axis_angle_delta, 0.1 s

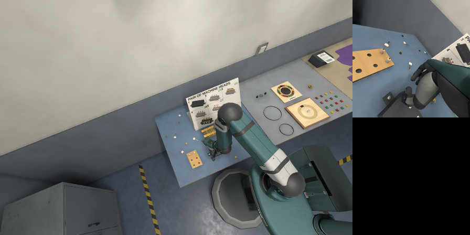R 286 -322 54, 0 0 -100, 55 -84 -1, 11, tips 18 29 107, 17 65 108, 6 43 74. Base. Camera 409 46 1205, 6 -50 -87, -98 12 -13

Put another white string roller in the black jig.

position: 5.3 0.3 0.0; rotation: -0.07 -0.04 1.00 6.0; gripper: 1.1; thumb: 0.0 0.0 0.0; index: 0.0 0.0 0.0; middle: 0.0 0.0 -0.1
base: 0.0 0.0 0.0
